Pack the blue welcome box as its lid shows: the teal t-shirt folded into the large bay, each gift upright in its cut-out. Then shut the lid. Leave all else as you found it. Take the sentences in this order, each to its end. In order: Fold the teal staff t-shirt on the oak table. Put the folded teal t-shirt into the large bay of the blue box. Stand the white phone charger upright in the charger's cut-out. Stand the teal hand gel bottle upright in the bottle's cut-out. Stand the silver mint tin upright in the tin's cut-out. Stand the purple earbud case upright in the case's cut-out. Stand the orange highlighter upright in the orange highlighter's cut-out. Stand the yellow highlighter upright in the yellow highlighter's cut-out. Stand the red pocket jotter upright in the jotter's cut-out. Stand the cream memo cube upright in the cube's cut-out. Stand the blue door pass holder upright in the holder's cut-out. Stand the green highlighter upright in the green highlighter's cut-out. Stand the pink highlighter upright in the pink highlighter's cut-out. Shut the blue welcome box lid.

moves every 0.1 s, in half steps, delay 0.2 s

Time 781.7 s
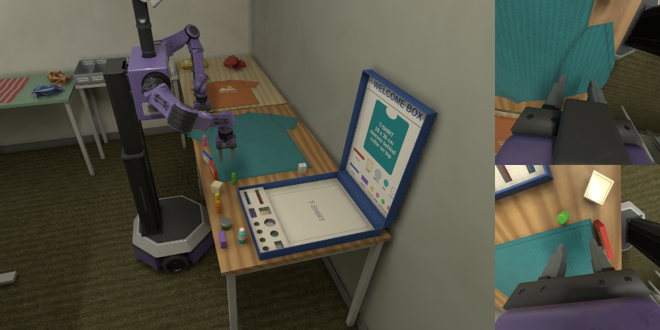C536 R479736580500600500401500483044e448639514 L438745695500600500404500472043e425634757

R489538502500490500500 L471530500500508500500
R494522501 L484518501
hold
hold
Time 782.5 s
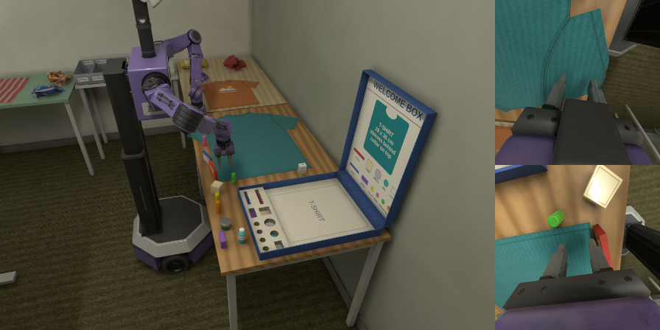C536 R477743580500600500403500477041e452640516 L433751695500600500403500477043e426638756

R502538500 L488520498
R502544498 L488524500
R502546498e512510511 L486524499e498526502
R502544500 L486524499
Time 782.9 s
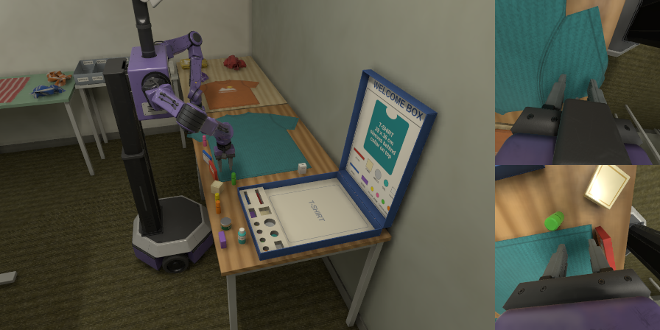C536 R478750580500600500403500477041e455642519 L431754695500600500403500477043e427642756

R500542500 L486522497
R500536500 L488520498
R500530500 L492516498
L496510501
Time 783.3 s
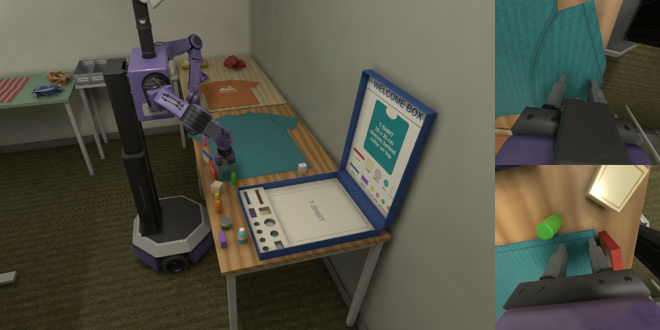C536 R478757580500600500403500477041e458644521 L429758695500600500403500477043e427645756

L498504502
hold
R500500500
hold
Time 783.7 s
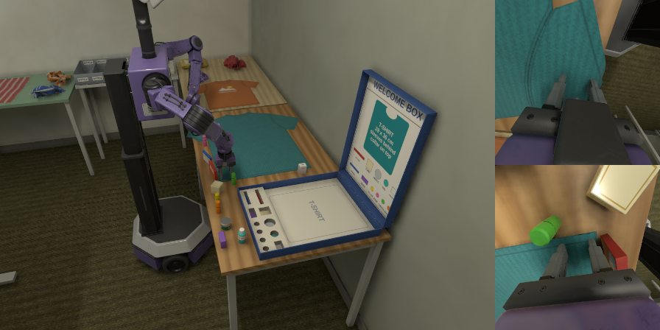C536 R478760580500600500403500477041e460646522 L428760695500600500403500477043e427647756

hold
R500502500 L500502500
R500506500 L500506500
R500508500 L500508500
R500508500 L500508500
R500506500
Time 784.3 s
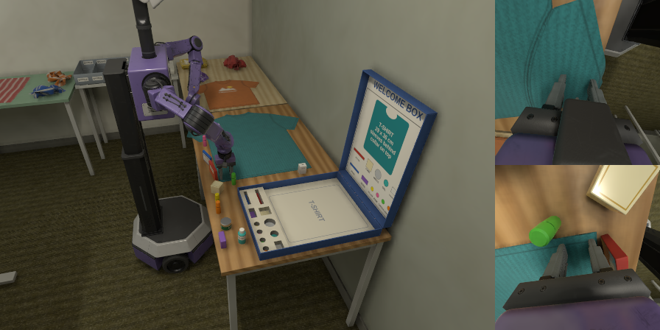C536 R478760580500600500403500477041e460646523 L428760695500600500403500477043e427647755

L500504500
R500502500 L500502500500500500497
hold
hold
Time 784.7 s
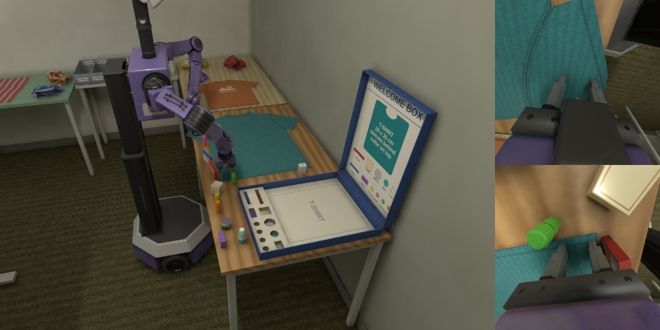C536 R478761580500600500403500477041e460647523 L428761695500600500403500477043e427648755

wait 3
L500502500500500500503
hold
R500504500 L500504500500500500497
L500504500
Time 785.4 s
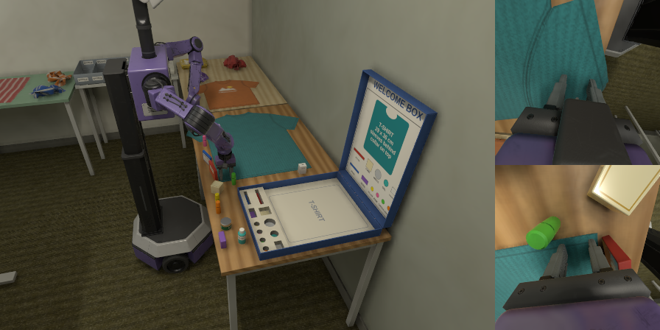C536 R478761580500600500403500477041e461647523 L428761695500600500403500477043e428648755

R500506500 L500506500
hold
R500506500 L500506500
hold
hold
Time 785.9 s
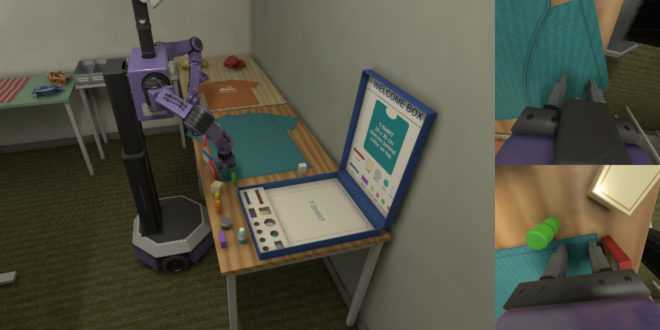C536 R478762580500600500403500477041e461647523 L428761695500600500403500477041e428648755

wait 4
R502504500500500500496 L502506500500500500497
R504502501500500500490 L504504501500500500490
R506502501 L506504501
R506504501500500500496 L508504502500500500497
R508504502 L510504502
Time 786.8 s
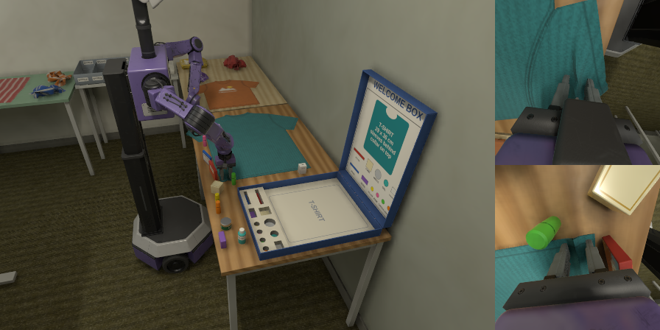C536 R478761580500600500403500477031e461647524 L428761695500600500403500477031e428648755

R508502502500500500496 L510504502500500500495
R508504502
R508504502500500502495 L507504504500500500496
R508504502 L507504504
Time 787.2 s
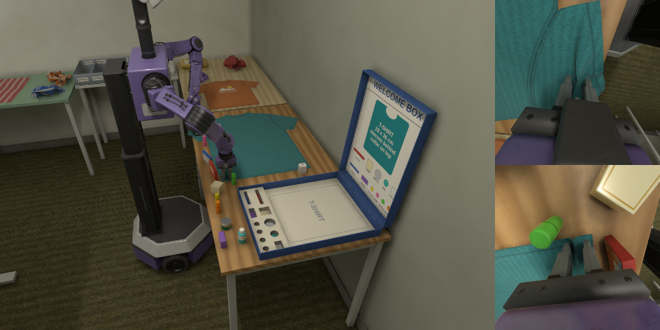C536 R479761580501600500403501477024e461647524 L429761695500600500403500477023e428648755

R508502502500500500496 L507504504500500500495
R508504502 L508504502
R508504502500500500495 L508504502500500500496
R508504502 L510504502
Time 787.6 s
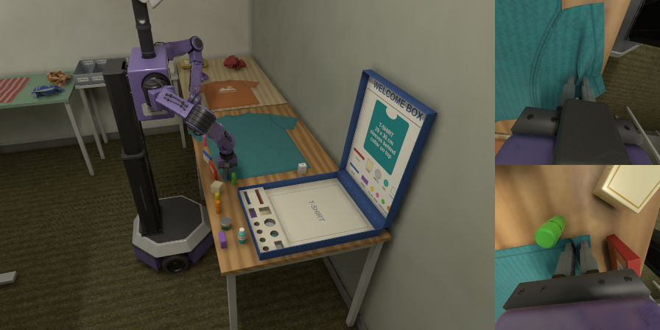C536 R480761580500600500403500477015e462647525 L430761695500600500403500477015e428647755

R508502502500500500497 L508504502500500500497
R508504502 L510504502
R508504502500500500497 L507504504500500500497
R508504502 L509504504
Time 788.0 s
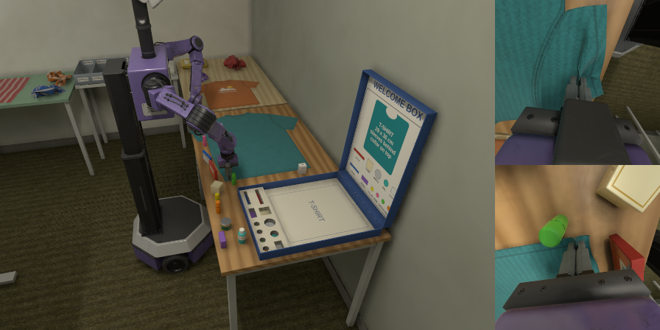C536 R481761581500600500403500477006e462647525 L431761695500600500403500477006e429647754

R510504502 L507504504
L508504502
hold
R502504500500500500508 L504504501500500498509
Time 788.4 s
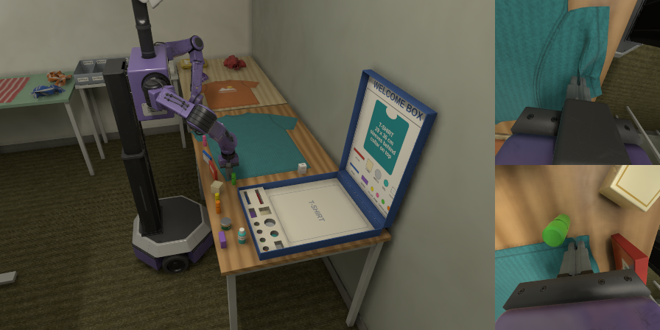C536 R482761581500600500403500477004e463647526 L432761696500600500403500477004e429646754

R502504500500500500490 L504504501500500498490
hold
hold
hold
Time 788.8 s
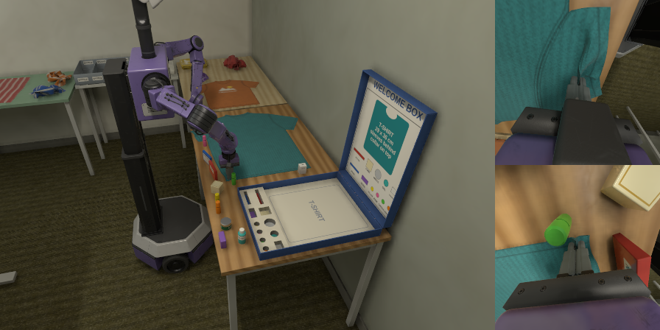C536 R483761581500600500403500477004e463647526 L433761696500600500403500477004e429646754

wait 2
R502498500 L506492501
R504492501 L510478502
R506488501 L514466503
R506486501 L513460505
R504484501 L517456506e488462508
